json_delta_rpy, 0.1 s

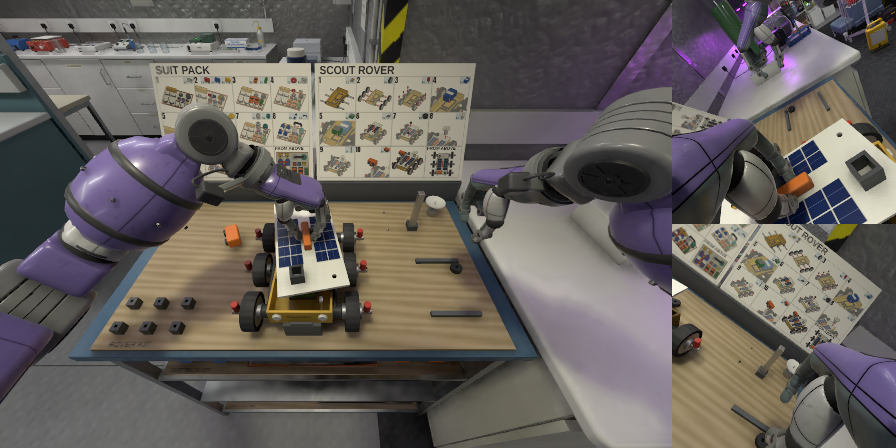R 458 -230 1030, 0 0 -100, 100 2 0, 19, tips 15 24 124, 16 71 125, 7 44 74, -10 40 66. L 473 55 995, 1 -2 -100, -20 98 -2, 9, tips 15 -34 124, 23 -58 125, 6 -58 125, -10 -42 56. Base. Head 0 45. Camera 166 0 1322, 71 0 -70, 0 -100 0

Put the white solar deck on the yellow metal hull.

{"left": {"position": {"x": -2.7, "y": 1.0, "z": -1.9}, "rotation": {"roll": 0.2, "pitch": -0.2, "yaw": -2.8}, "grip": 0.00}}
